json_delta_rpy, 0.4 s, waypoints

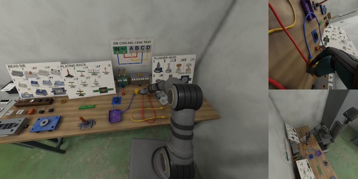R 524 119 60, 44 3 -90, -7 100 1, 0, tips 13 30 105, 14 47 106, 6 37 57. Base. Head 3 47. Camera 19 164 661, 68 4 -74, 6 -100 0

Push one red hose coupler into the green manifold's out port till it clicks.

{"arm": {"position": {"x": 20.9, "y": 62.2, "z": 29.7}, "rotation": {"roll": 4.0, "pitch": 0.7, "yaw": 2.5}, "thumb": {"thumb_x": 0.1, "thumb_y": 6.3, "thumb_z": -1.9}, "index": {"index_x": 0.9, "index_y": -5.5, "index_z": -1.5}, "middle": {"middle_x": 0.0, "middle_y": 0.1, "middle_z": 0.0}}}
